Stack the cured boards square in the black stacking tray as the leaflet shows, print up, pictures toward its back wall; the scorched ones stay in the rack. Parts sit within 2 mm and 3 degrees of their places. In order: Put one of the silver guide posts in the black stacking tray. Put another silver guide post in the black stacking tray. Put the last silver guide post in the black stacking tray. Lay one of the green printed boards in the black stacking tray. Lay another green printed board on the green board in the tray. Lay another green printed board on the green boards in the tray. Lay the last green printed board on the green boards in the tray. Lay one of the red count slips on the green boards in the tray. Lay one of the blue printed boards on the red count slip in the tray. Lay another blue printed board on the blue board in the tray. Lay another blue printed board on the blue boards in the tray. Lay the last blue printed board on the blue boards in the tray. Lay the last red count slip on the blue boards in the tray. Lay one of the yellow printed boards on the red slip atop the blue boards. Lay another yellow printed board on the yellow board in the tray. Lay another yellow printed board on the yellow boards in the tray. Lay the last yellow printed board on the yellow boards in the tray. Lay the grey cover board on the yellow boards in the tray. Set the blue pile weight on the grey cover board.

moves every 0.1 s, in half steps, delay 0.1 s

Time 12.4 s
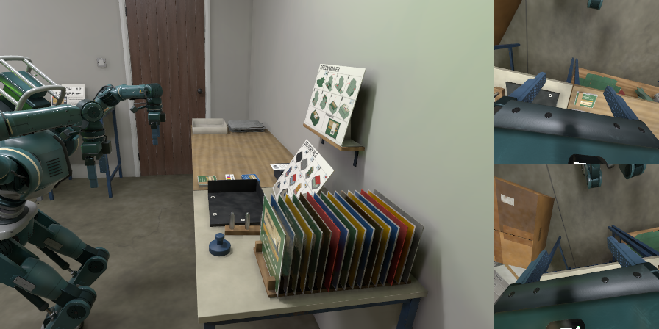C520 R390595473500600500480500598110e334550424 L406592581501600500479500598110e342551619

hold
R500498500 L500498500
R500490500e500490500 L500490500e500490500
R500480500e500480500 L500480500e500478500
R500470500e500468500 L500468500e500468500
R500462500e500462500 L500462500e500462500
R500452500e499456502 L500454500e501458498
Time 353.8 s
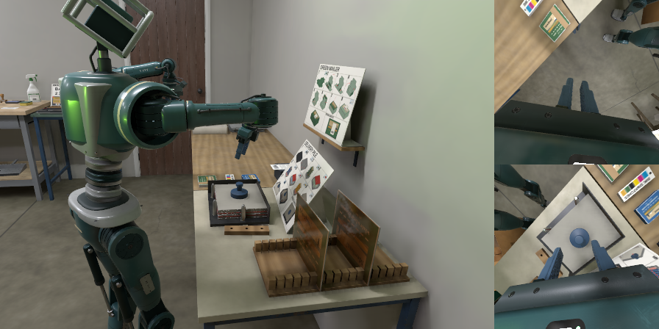C520 R500598554475597508533500594055e518537475 L415568614500600501431500427015e343530606

done
